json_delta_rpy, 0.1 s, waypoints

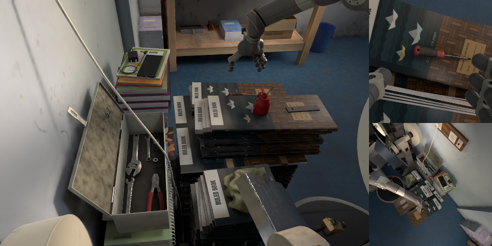R 738 332 768, 32 -4 -95, 9 -99 7, 112, tips 0 -69 176, 30 66 178, 0 67 178, -30 67 178. Camera -309 726 1421, 72 -7 -69, -9 -100 0

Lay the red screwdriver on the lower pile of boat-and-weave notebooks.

{"done": true}
